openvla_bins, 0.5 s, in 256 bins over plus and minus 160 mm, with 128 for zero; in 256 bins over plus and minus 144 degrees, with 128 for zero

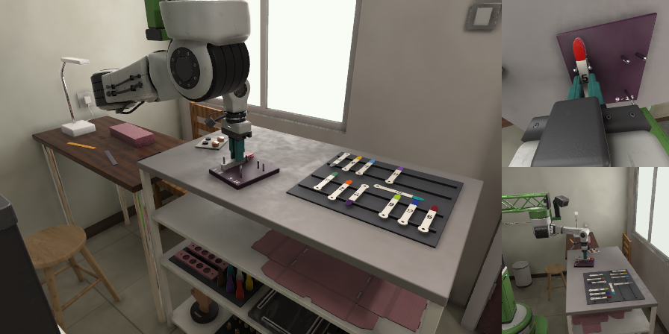R -45 -36 1052, 2 90 44, 66 32 -68, 15. Base. Camera 1321, -1 -90 -44

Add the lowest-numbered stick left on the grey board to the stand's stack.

128 131 129 128 128 128 81 128 128 128
